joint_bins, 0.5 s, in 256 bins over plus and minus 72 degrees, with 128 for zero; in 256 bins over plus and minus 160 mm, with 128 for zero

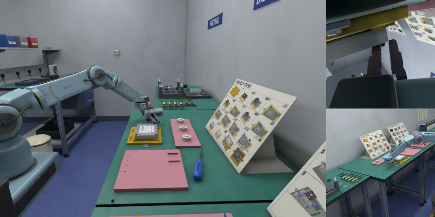R joints 29 73 -20 58 -77 109 -85, 428 -483 870, -86 -40 -32, 42 -91 1, 13. Torso joints 505. Base. Camera -508 -496 1219, 96 -3 -29, -3 -100 0

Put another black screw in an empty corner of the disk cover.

128 122 132 136 130 119 134 56 128 128 128 128
